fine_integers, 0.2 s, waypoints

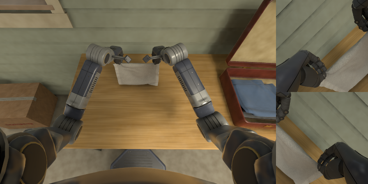R 596 -85 1026, 14 3 -99, 96 22 14, 0, tips 16 45 122, 20 60 126, 4 57 125, -12 52 122, -27 54 109. L 590 112 1029, 15 -3 -99, -97 19 -15, 0, tips 15 -45 122, 22 -58 125, 5 -56 124, -12 -52 122, -27 -54 110. Base. Head 1 60. Camera 101 1 1560, 50 1 -87, 2 -100 0
59626,-8527,102581,18957,23849,1686,0,1635,4491,12197,2048,5951,12592,372,5693,12512,-1226,5158,12161,-2741,5362,10904,58956,11185,102925,-19356,23433,-1768,0,1541,-4510,12198,2173,-5825,12521,460,-5631,12425,-1221,-5185,12168,-2732,-5386,10950,0,0,0,182,10485

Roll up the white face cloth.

58117,-8549,101415,19006,23929,1590,9,1858,6675,11098,1977,4243,11942,422,4938,12186,-1227,5205,12162,-2704,5430,10903,57547,11260,101758,-19409,23494,-1681,0,1846,-6622,11095,2010,-4252,11889,486,-4947,12120,-1222,-5178,12169,-2738,-5379,10950,-1,0,0,198,10463
